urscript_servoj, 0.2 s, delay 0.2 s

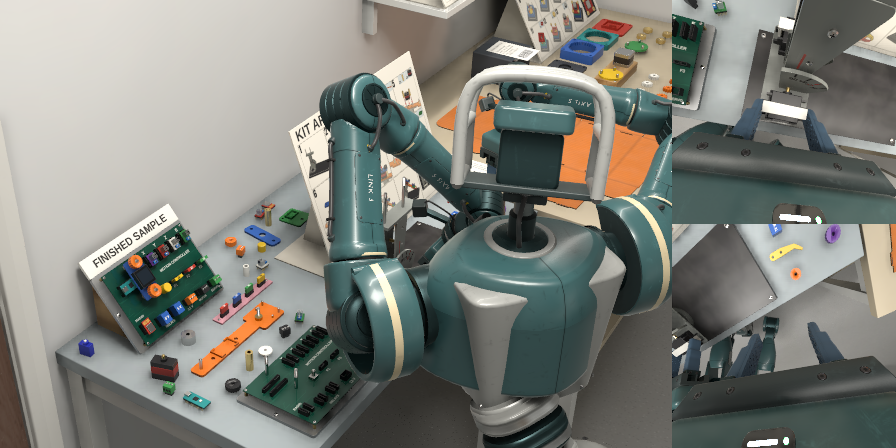R joints 111 51 -90 111 -71 101 -136, 401 -207 956, 0 -1 -100, 31 -95 0, 64. L joints 141 -9 -113 123 -71 69 150, 300 11 873, 42 30 -86, 57 -82 0, 56. Torso joints 252. Base. Camera -1003 693 1935, 78 -31 -54, -37 -93 0
servoj([1.9458, 0.8853, -1.5764, 1.9385, -1.2426, 1.7550, -2.3705]) # right
rq_move(106) # right
servoj([2.4618, -0.1544, -1.9790, 2.1525, -1.2453, 1.2130, 2.6229]) # left
rq_move(124) # left
set_torso([0.252])
set_base([0.000, 0.000, 0.0000])

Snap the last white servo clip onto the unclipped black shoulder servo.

servoj([1.9445, 0.8842, -1.5772, 1.9342, -1.2434, 1.7552, -2.3738]) # right
servoj([2.4443, -0.1751, -2.0007, 2.1516, -1.2668, 1.1924, 2.6422]) # left
rq_move(150) # left
set_base([0.000, 0.000, 0.0001])
